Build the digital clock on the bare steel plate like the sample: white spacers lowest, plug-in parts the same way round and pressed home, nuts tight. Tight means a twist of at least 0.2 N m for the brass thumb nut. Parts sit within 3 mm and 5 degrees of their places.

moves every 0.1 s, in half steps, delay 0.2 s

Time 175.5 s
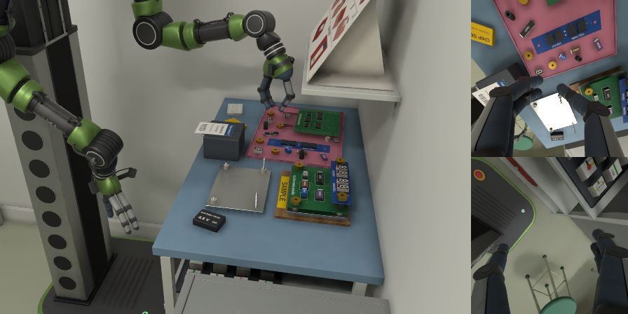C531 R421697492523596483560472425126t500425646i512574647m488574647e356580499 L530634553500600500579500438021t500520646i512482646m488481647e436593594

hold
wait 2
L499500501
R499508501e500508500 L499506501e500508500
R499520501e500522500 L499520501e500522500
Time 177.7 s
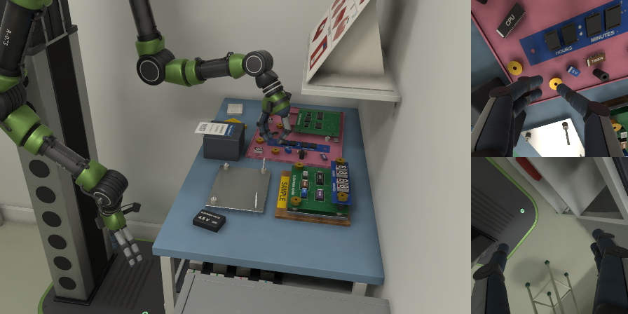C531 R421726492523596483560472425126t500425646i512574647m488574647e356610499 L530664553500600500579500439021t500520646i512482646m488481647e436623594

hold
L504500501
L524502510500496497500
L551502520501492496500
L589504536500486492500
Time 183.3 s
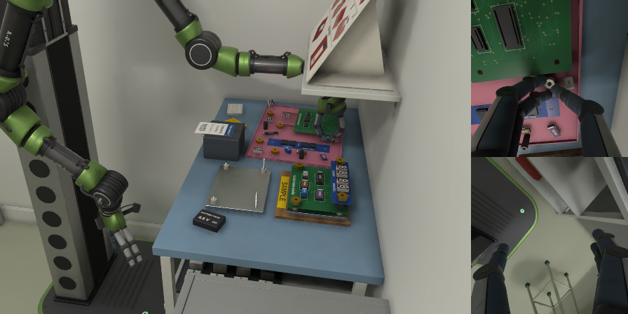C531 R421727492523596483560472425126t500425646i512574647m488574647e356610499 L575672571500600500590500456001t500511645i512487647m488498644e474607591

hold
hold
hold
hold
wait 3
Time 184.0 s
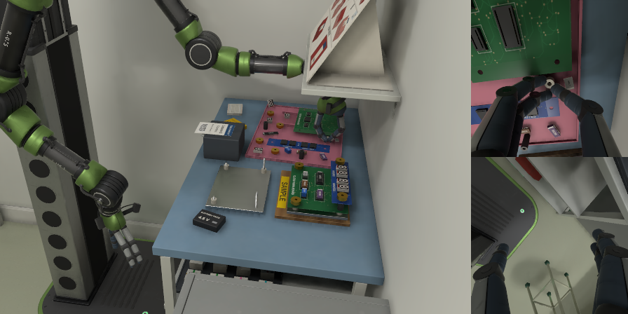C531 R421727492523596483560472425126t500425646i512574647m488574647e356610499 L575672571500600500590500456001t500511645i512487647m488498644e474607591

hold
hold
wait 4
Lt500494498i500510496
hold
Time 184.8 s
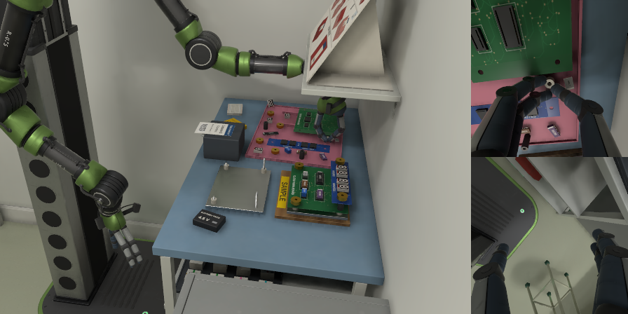C531 R421727492523596483560472425126t500425646i512574647m488574647e356610499 L575672571500600500590500456001t500511645i512487647m488498644e474607591

hold
hold
hold
hold
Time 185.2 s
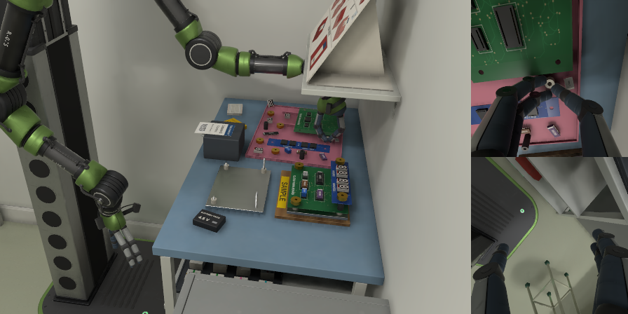C531 R421727492523596483560472425126t500425646i512574647m488574647e356610499 L575672571500600500590500456001t500511645i512488647m488498644e474607591

hold
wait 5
L484486493499500496500
L466470483499500490500
L434460453497508489500i500511495
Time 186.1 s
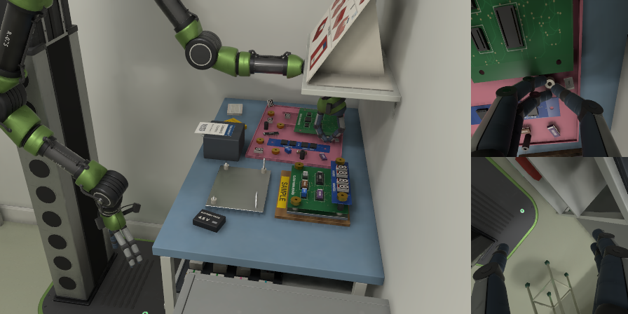C531 R421727492523596483560472425126t500425646i512574647m488574647e356610499 L575671570501600500590499456001t500511645i512488647m488498644e474608591

L407460423499516493500
L394462397500526500500
L397464382503532506500
L403466377503538508500
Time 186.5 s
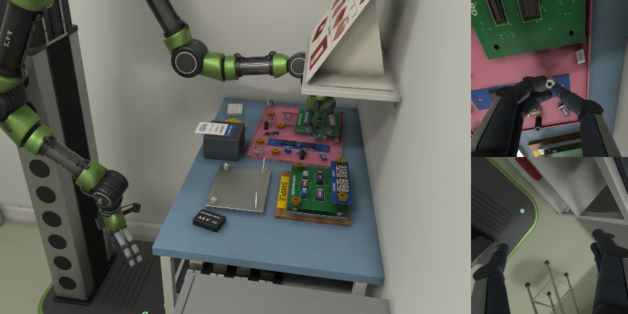C531 R421726492523596483560472425126t500425646i512574647m488574647e356610499 L562665560505600499586495450001t500511645i512488647m488498644e460615590

L407468373503540508500
L406472371501542507500
L407474370500542506500
R499500501 L408478368499542504500
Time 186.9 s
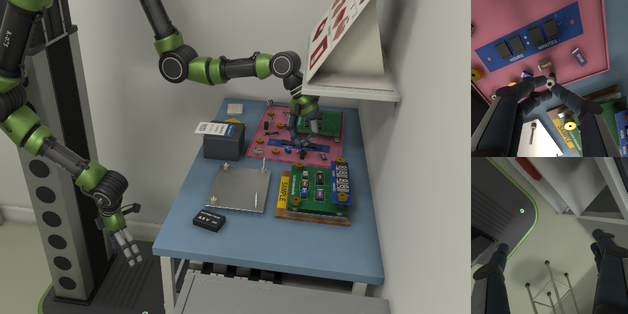C531 R421727492523596483560472425126t500425646i512574647m488574647e356610499 L546660538502600501573499432001t500511645i512488647m488498644e454617585

L410482367499542501500
L413486364499542501500
L414490363499542501500
L417490363499542501500
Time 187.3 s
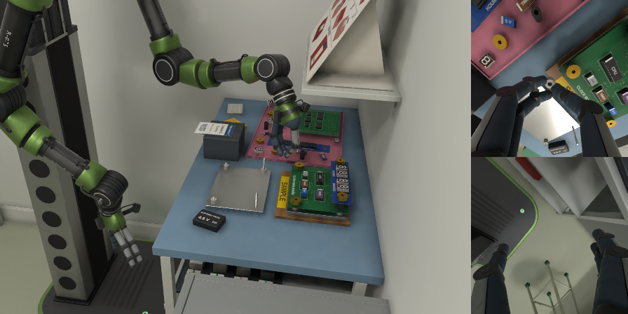C531 R421727492523596483560472425126t500425646i512574647m488574647e356610499 L529657513500600500551500414001t500511645i512488647m488498644e452617579

L418492364499542501500
L424494373499538501500
L432498387499534501500
L448502411499526499500
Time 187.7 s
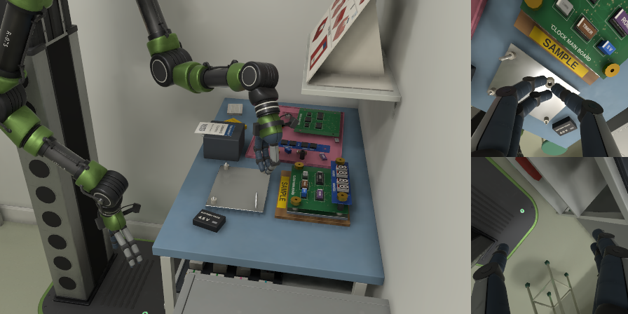C531 R421727492523596483560472425126t500425646i512574647m488574647e356610499 L518656492500600501532501405001t500511645i512488647m488498644e452614569

L463504435497520500500
L477504463
L490500484499506501500
hold
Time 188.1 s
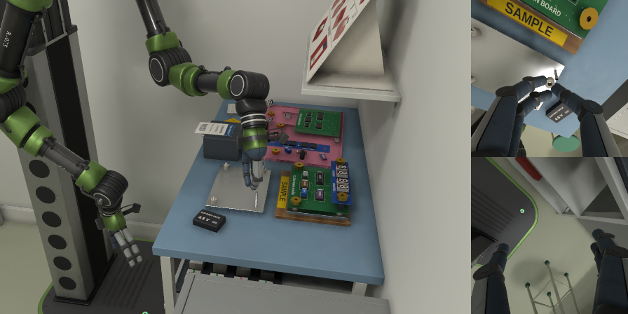C531 R421727492523596483560472425126t500425646i512574647m488574647e356610499 L510656479500600500519500402001t500511645i512488647m488498644e452611562

hold
hold
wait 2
L499498504
hold
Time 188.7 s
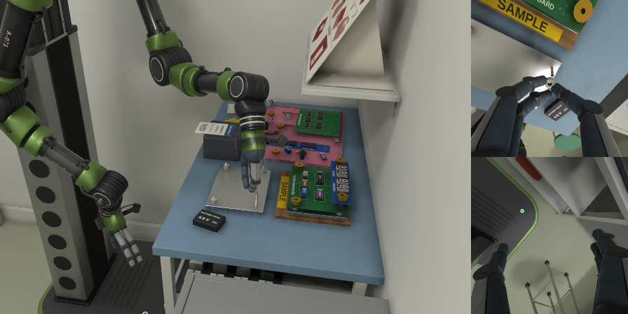C531 R421727492523596483560472425126t500425646i512574647m488574647e356610499 L510656479499600500518500402001t500511645i512488647m488498644e452610562

hold
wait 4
L501500501501500499500
L504502499506500500500
L508504494510500499500
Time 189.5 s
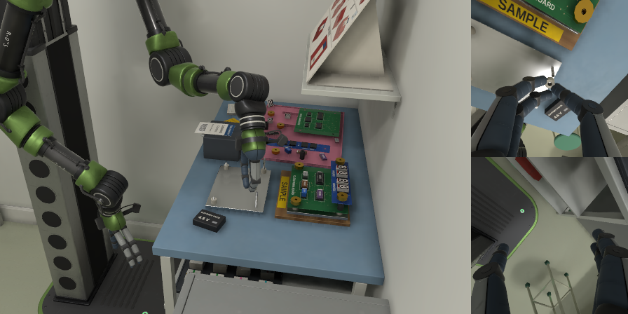C531 R421727492523596483560472425126t500425646i512574647m488574647e356610499 L510656479499600500518500402001t500511645i512488647m488498644e452611562

L508504494511500500500
L507506496
L503508500
L500508503501500499500
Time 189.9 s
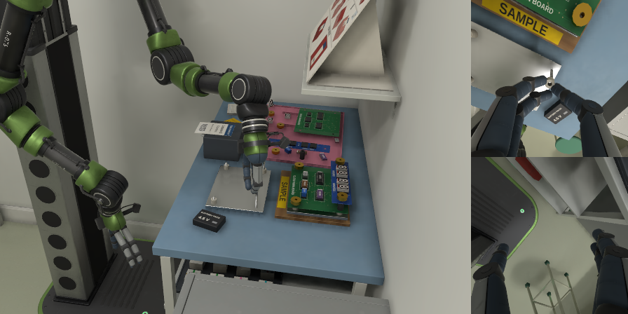C531 R421727492523596483560472425126t500425646i512574647m488574647e356610499 L512657478499600506518506402001t500511645i512488647m488498644e454608559

L500508503
L499508501
L499508501
L499506501
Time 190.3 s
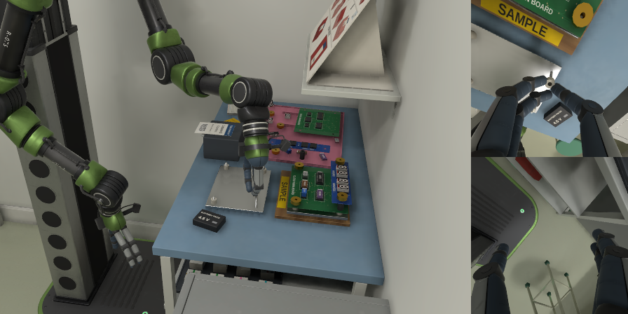C531 R421727492523596483560472425126t500425646i512574647m488574647e356610499 L512659478500600507518506402001t500511645i512488647m488498644e455608558

hold
L497500503
hold
hold
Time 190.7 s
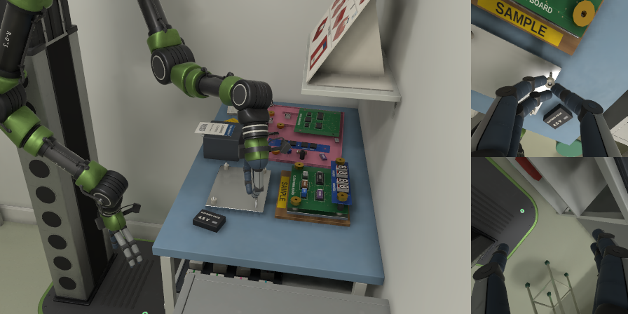C531 R421727492523596483560472425126t500425646i512574647m488574647e356610499 L512660478500600507518506402001t500511645i512488647m488498644e455608558

hold
L499508501
L499520501499500501500
L499532501
L500536503
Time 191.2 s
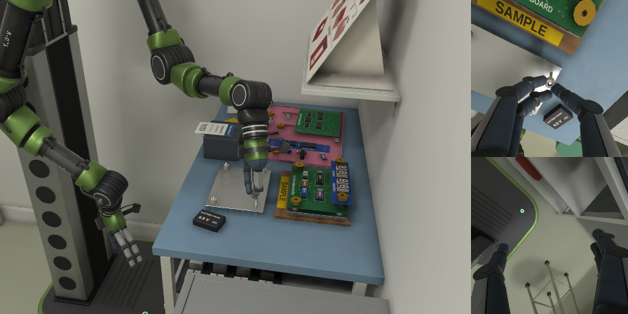C531 R421727492523596483560472425126t500425646i512574647m488574647e356610499 L512662478500600506518506402001t500511645i512488647m488498644e454608559

L500536503
L499532501
L499526501
L497518503
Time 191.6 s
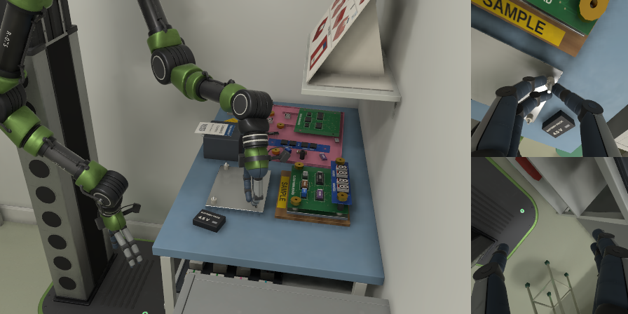C531 R421727492523596483560472425126t500425646i512574647m488574647e356610499 L512668478499600506518506402001t500511645i512488647m488498644e455608559

L497510503
hold
hold
L499498501t500495498i500509497
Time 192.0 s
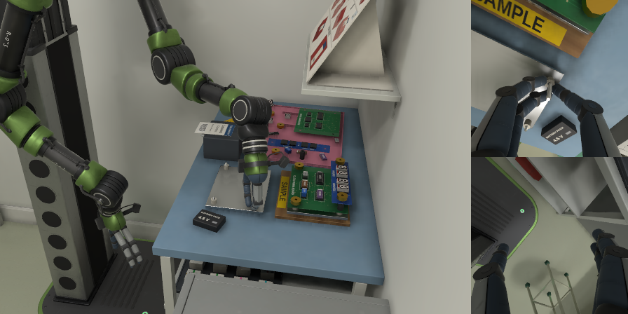C531 R421727492523596483560472425126t500425646i512574647m488574647e356610499 L512670478499600506518506402001t500511645i512488647m488498644e455608559

L500498503t500498499i500503499
L500496503t500501500i500499500m500499500
L500494503t500502500i500498500m500497500
L499480501t500503500i500497500m500496500
L499466501t500504500i500496500m500495501
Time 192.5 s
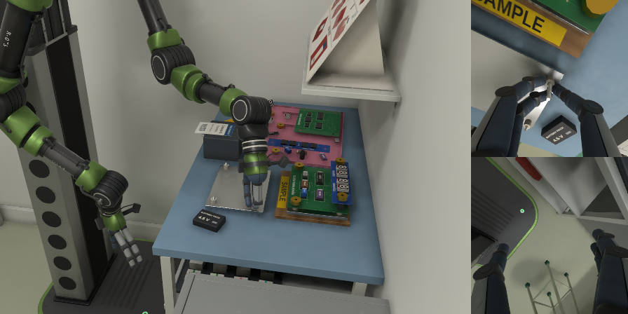C531 R421727492523596483560472425126t500425646i512574647m488574647e356610499 L512670478499600506518506402004t500513646i512486647m488497644e455608559

L499466501t500509500i500493500m500487502
Lt500507500i500496499m500487502
Lt500504500m500489502
Lm500494501
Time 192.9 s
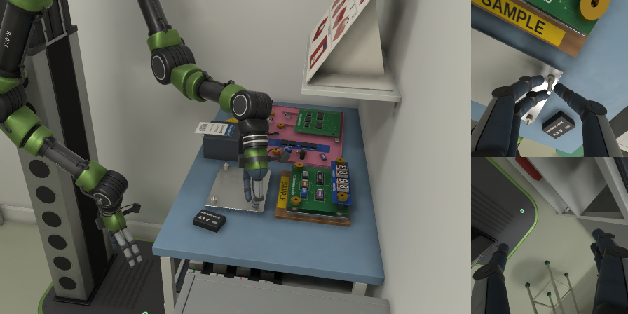C531 R421727492523596483560472425126t500425646i512574647m488574647e356610499 L512666478499600506518506402017t500519646i512481647m488489645e454608559

hold
hold
Lt500503501i500497501m500496501
Lt500516504i500484504m500484504
Lt500535504i500465504m500466504
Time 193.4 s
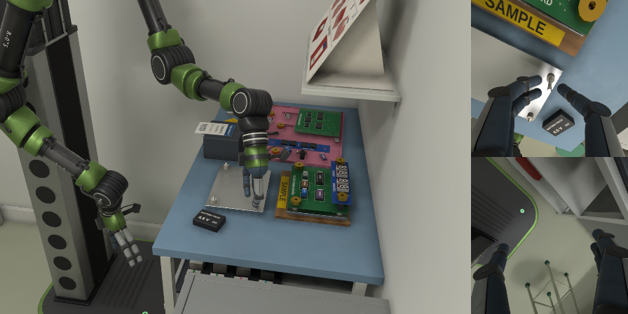C531 R421727492523596483560472425126t500425646i512574647m488574647e356610499 L512665478499600506518506402024t500522646i512480646m488480647e454608559

Lt500543500i500456500m500458500
Lt500538496i500462496m500462496
Lm500475495
hold
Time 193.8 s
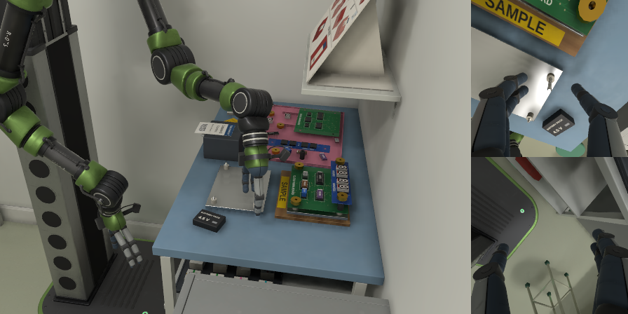C531 R421727492523596483560472425126t500425646i512574647m488574647e356610499 L512665478499600506518506402099t500559650i512442650m488444650e454608559

Li500496499
hold
L499488501t500492500i500509500m500509500
L499472501t500488499i500512500m500513500
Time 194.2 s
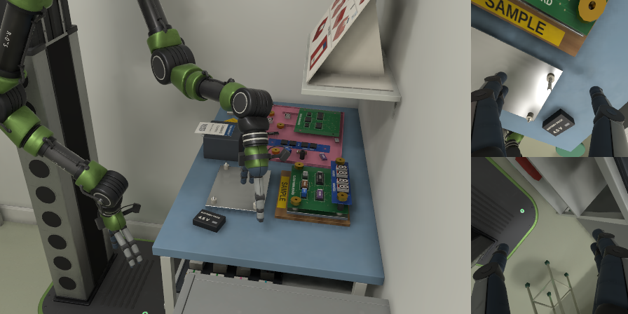C531 R421727492523596483560472425126t500425646i512574647m488574647e356610499 L512665478499600506518506402126t500575646i512426647m488426646e454608559

L500462503t500490499i500511499m500512500
L501462507t500490499i500510499m500511499
L506468525t500488500i500511500m500512500
L515472550500502500500t500488500i500512500m500512500
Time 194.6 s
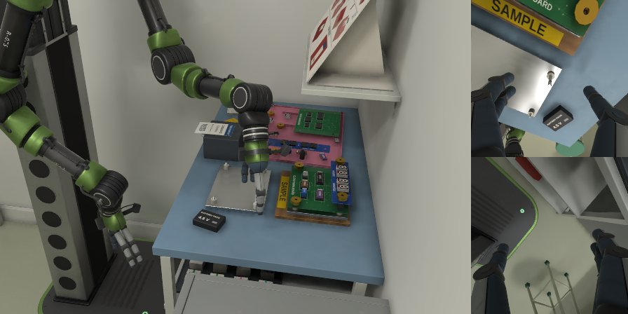C531 R421727492523596483560472425126t500425646i512574647m488574647e356610499 L512660478499600506518506402100t500560645i512442646m488443646e455608559

L527478584499504501500t500488500i500513500m500513498
L538488615497506500500t500488496i500512495m500512494
L546498637t500488491i500512490m500513488
L549504649497506500500t500487484i500513485m500512486
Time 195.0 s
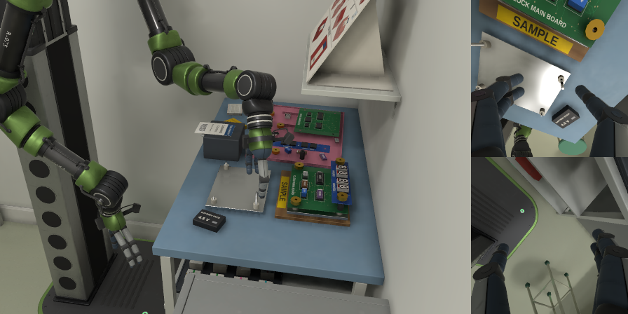C531 R421727492523596483560472425126t500425646i512574647m488574647e356610499 L516657489499600505517505402072t500546645i512456645m488457644e454611566

L549508649499506501500t500488488i500511489m500511490
L549512649500506500500t500489493i500509494m500503496
L549514646500506500500t500496498i500503498m500503499
L549516646499508499500t500497499i500503499m500503499
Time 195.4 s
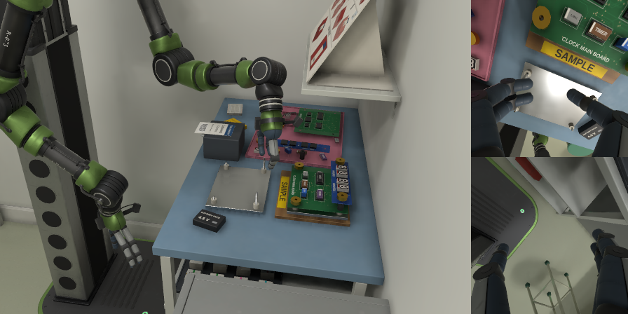C531 R421727492523596483560472425126t500425646i512574647m488574647e356610499 L525658514499600504513504401043t500531630i512471631m488471631e453616578

L549516646497508500500t500498499
L549518649499508499500m500502500
L549518649499506499500t500498499i500502500m500501500
L548518647499506499500t500499500i500501500
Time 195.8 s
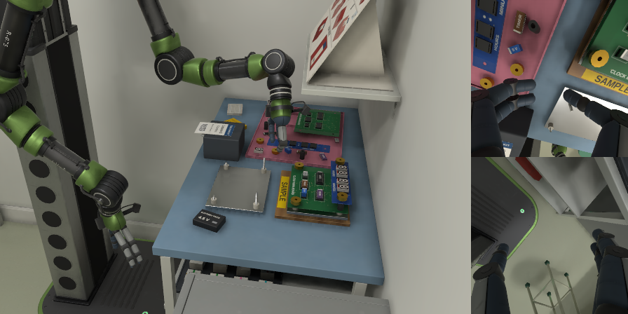C531 R421727492523596483560472425126t500425646i512574647m488574647e356610499 L534661542500600502508502400037t500527629i512474630m488473630e453618587

L548518647497508497500
L549516646496508496500t500501501
L553516644493510493500
L558514640492510491500
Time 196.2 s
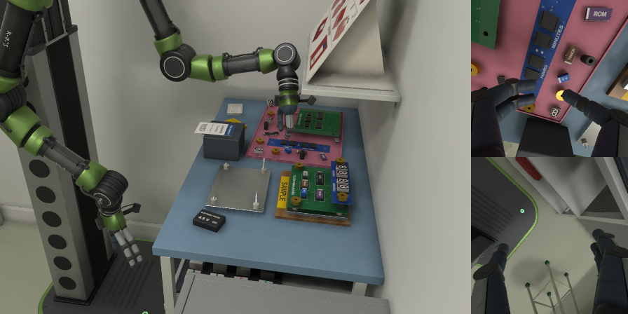C531 R421727492523596483560472425126t500425646i512574647m488574647e356610499 L543665567502600499504499400036t500527629i512474630m488474630e455618595

L565512625492514494500
L575506601496518499500
L589500572501524501500
L599494548507528504500
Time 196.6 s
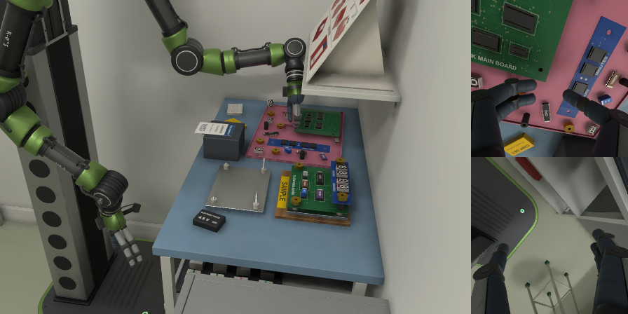C531 R421727492523596483560472425126t500425646i512574647m488574647e356610499 L553667586504600494497495400036t500527630i512474630m488474630e465614602

L598490530510528504500
L581488519508524506500
L551490509506518503500
L524494504
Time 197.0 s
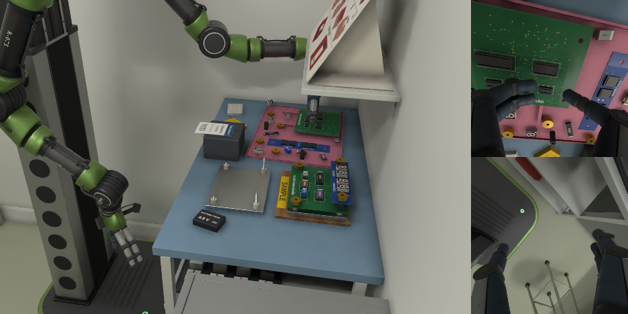C531 R422727492523596483560472425126t500425646i512574647m488574647e356610499 L570666593500600498480498402036t500527630i512474630m488474630e487598605

hold
hold
hold
hold
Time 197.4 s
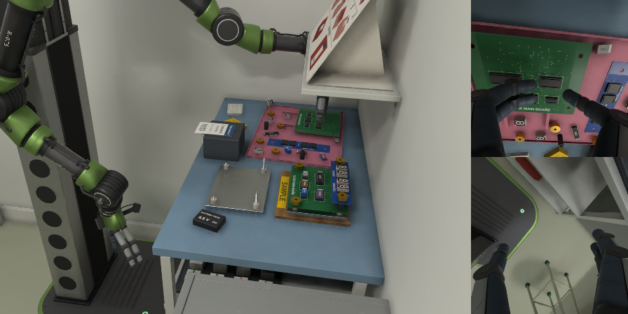C531 R421727492523596483560472425126t500425646i512574647m488574647e356610499 L572665593500600499477499403036t500527630i512474630m488474630e492592605

hold
hold
L497498497
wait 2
L497498497
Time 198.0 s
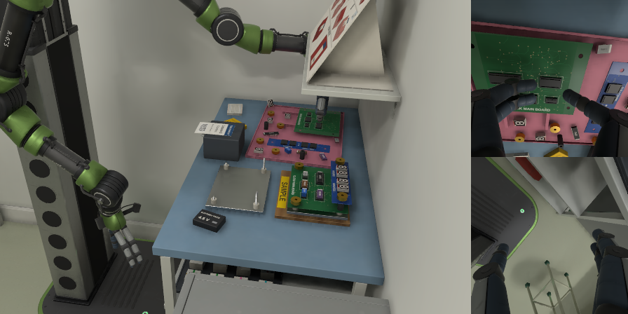C531 R421727492523596483560472425126t500425646i512574647m488574647e356610499 L572665593500600499477499403036t500527630i512474630m488474630e492592605

hold
hold
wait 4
L497508500
L497518500
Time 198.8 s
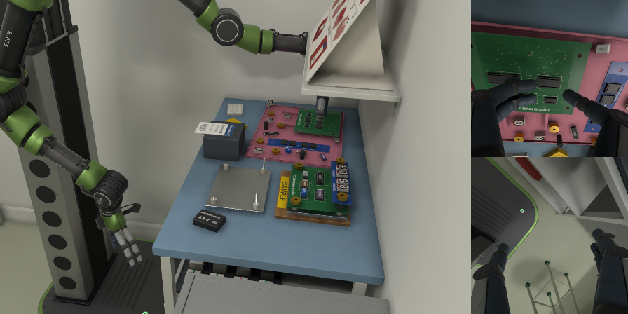C531 R421727492523596483560472425126t500425646i512574647m488574647e356610499 L572666593500600499477499403036t500527630i512474630m488474630e492592605

L496528501503498500500
L496532501
L497528500
L497520500500500500500
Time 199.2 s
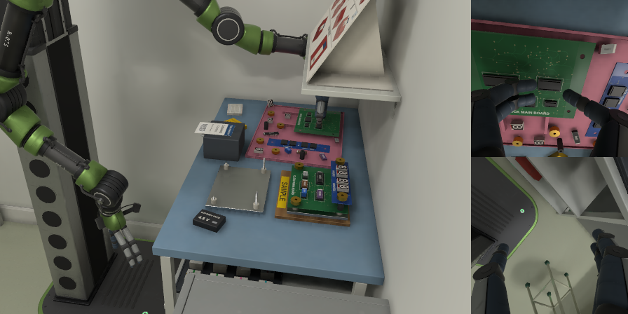C531 R421727492523596483560472425126t500425646i512574647m488574647e356610499 L572670593500600500478500402036t500527630i512474630m488474630e493591605

L499510499
hold
hold
L497498500
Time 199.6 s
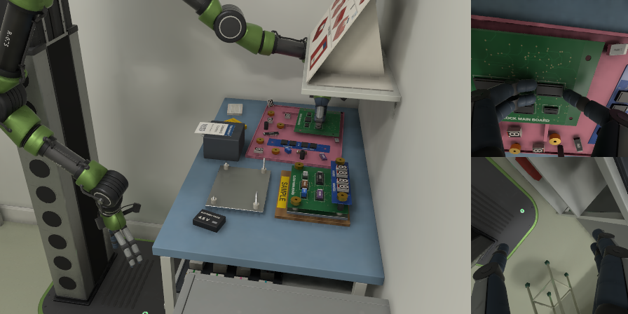C531 R421727492523596483560472425126t500425646i512574647m488574647e356610499 L572673593500600500478500402036t500527630i512474630m488474630e494589605

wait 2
Lt500495500i500505500m500505500
hold
Lt500495500i500505500m500505500
Lt500499499i500501500m500501500
L497502500t500496498i500502499m500502499
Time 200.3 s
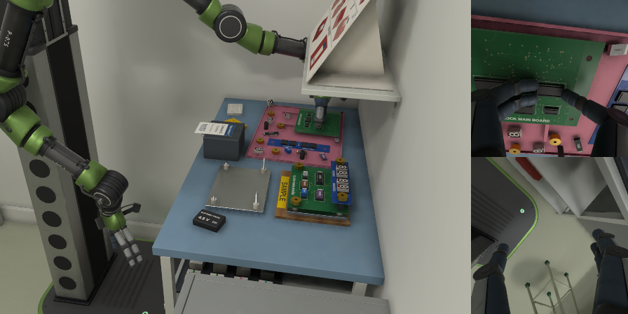C531 R421727492523596483560472425126t500425646i512574647m488574647e356610499 L572672593500600500478500402029t500524630i512477631m488477631e494589605

hold
Lt500496499i500503499m500503499
Li500504499
Lt500496499m500504499
hold
Lt500495498i500505498m500505498
hold
Lt500494497i500506498
hold
Lt500493497m500506498
Lt500492496i500507497m500507497
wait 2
L497498500t500490496i500508497m500508497
L497496500
L499494499t500489495i500509496m500509496
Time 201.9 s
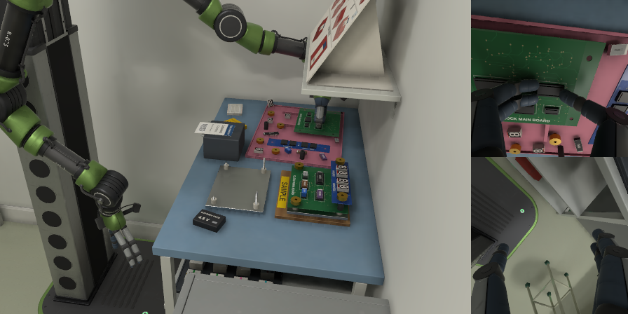C531 R421727492523596483560472425126t500425646i512574647m488574647e356610499 L572672593500600500478500402027t500522629i512477631m488477631e494589605

L499490499
L499488499
L497486500t500488494i500511496m500510496
L496486499
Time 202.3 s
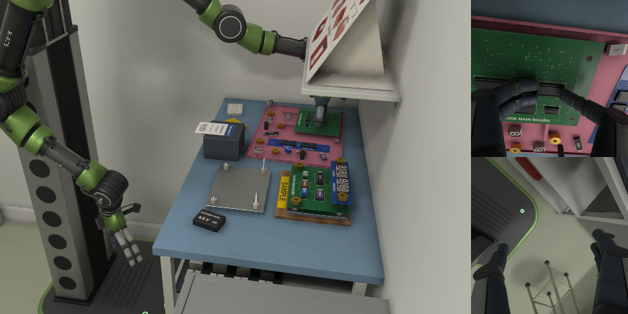C531 R421727492523596483560472425126t500425646i512574647m488574647e356610499 L572672593500600500478500402027t500522629i512477631m488477631e494590605

L494484500t500487493i500512495m500511495
L489484497
L483484497500502500500t500486492m500512494
L473488493500504500500
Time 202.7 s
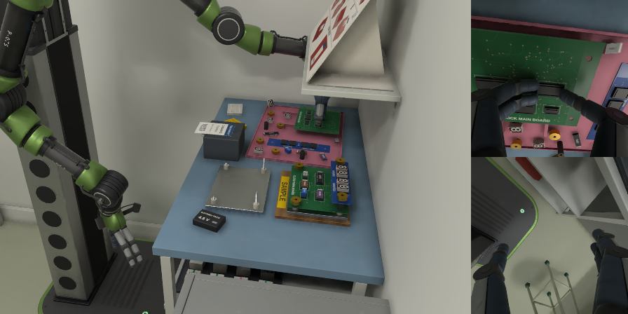C531 R421727492523596483560472425126t500425646i512574647m488574647e356610499 L571669593500600500478500402027t500522629i512477631m488477631e492592605

L469492489500506500500t500485491i500513494m500513494
L466498480500508500500
L469500472500512500500t500484490i500514493m500514493
L470502456500516500500
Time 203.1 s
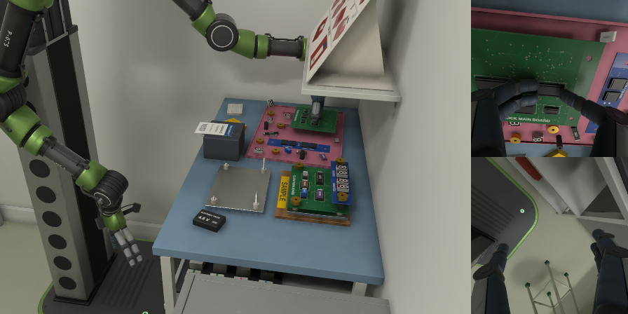C531 R421727492523596483560472425126t500425646i512574647m488574647e356610499 L567668591500600500475500403027t500522629i512477631m488477631e486598604

L473502439501520501500
L475498421501522501500
L475496412501520501500
L476496425
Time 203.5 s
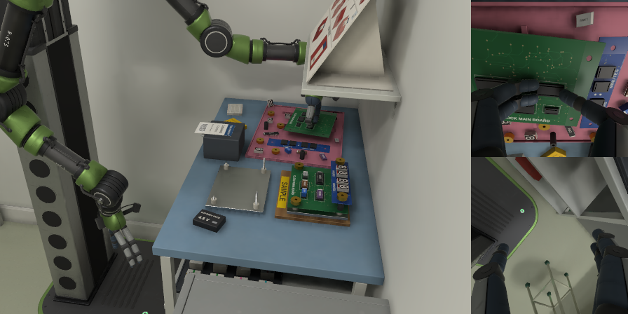C531 R421727492523596483560472425126t500425646i512574647m488574647e356610499 L563669582499600500465500406027t500522629i512477631m488477631e484601599

L476496448500504500500
L473498470500494500500
L466498483500486500500
L451498490500478500500
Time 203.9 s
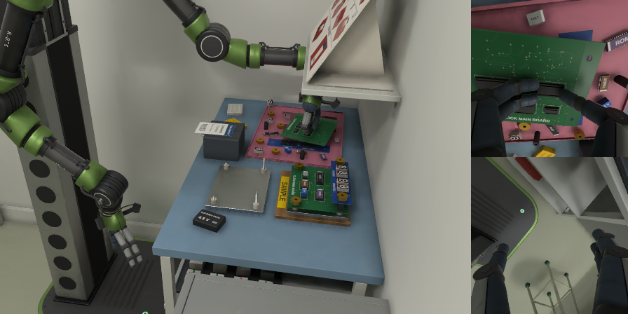C531 R421727492523596483560472425126t500425646i512574647m488574647e356610499 L558669571499600501462500408027t500522629i512477631m488477631e481603595

L436496496500474500500
L434492498500474497500
L438488500500476497500
L443478500500478497500
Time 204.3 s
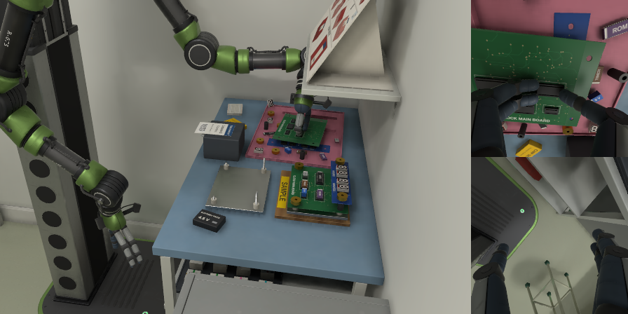C531 R421727492523596483560472425126t500425646i512574647m488574647e356610499 L550668570499600501474500404027t500522629i512477631m488477631e469611595

L446472497500482497500
L455468491500486500500
L460470486499490501500
L469474477
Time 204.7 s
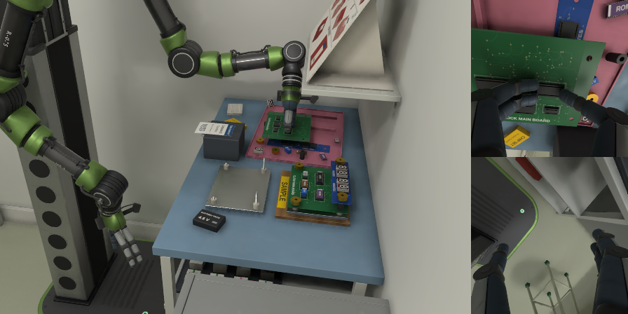C531 R421727492523596483560472425126t500425646i512574647m488574647e356610499 L540664570501600500486501401027t500522628i512477631m488477631e457617596

L470476465
L469470441
L463464415
L458460395
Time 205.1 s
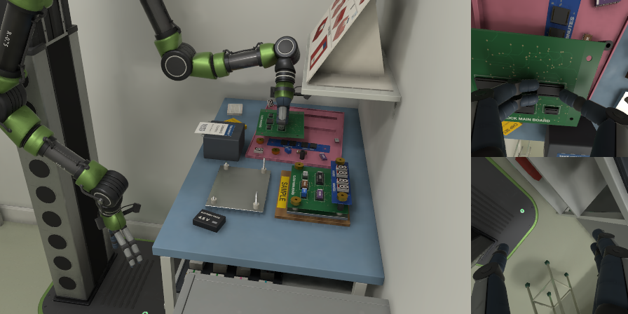C531 R421727492523596483560472425126t500425646i512574647m488574647e356610499 L536660564500600500487500401027t500522628i512477631m488477631e454618595

L456462388
L455466390
L455472392499498501500
L451480391
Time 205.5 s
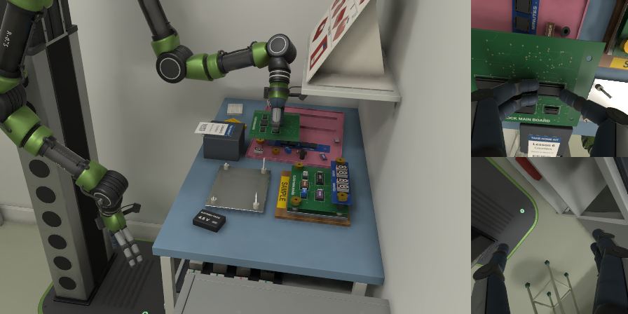C531 R421727492523596483560472425126t500425646i512574647m488574647e356610499 L528653544500600500487500401027t500522628i512477631m488477631e452619590

L448486388500496500500
L442492385500496500500
L442496385
L444502395
